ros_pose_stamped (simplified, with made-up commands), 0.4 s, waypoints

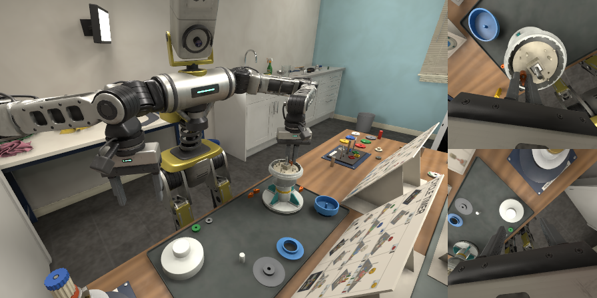R 310 -342 274, 0 0 -100, -54 -84 0, 70. L 354 190 179, 1 0 -100, -74 -67 0, 12. Base. Camera 728 -448 578, -69 58 -44, 66 75 -3
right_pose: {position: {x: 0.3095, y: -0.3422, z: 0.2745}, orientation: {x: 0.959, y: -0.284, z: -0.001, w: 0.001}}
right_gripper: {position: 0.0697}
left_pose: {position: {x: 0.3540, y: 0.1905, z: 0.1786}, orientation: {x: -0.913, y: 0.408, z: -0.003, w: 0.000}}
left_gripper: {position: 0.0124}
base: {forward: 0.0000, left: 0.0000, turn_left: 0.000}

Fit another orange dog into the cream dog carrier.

left_pose: {position: {x: 0.3540, y: 0.1904, z: 0.1816}, orientation: {x: -0.913, y: 0.408, z: -0.003, w: 0.000}}
left_gripper: {position: 0.0274}
base: {forward: -0.0002, left: 0.0000, turn_left: 0.000}
